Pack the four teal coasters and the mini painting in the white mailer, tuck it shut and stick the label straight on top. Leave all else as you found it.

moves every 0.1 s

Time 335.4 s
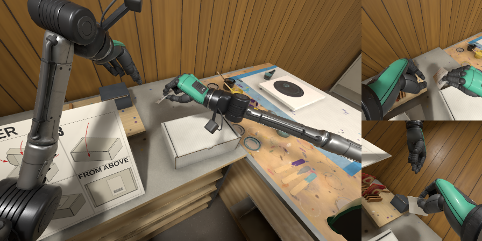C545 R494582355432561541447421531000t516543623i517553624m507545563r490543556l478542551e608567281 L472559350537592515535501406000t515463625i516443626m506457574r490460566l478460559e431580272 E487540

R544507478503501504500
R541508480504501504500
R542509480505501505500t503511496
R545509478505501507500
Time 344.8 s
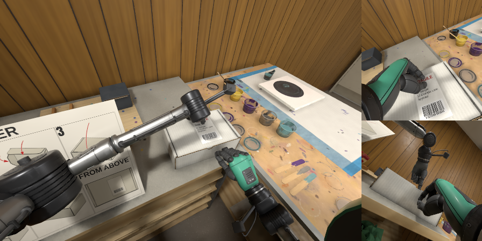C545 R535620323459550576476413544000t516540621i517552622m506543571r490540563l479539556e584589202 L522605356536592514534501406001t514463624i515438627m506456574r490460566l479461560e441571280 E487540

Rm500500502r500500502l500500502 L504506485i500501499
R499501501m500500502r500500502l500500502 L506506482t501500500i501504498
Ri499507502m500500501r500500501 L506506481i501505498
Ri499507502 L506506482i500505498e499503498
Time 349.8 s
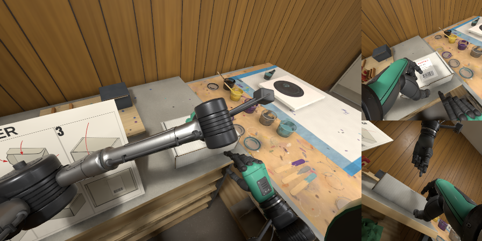C545 R541616314459550576476413544032t515514624i515579625m506543574r490540566l479539559e586581194 L527588326535593513534500406033t515486625i515420625m506456574r490460566l479461560e439573278 E487540

done
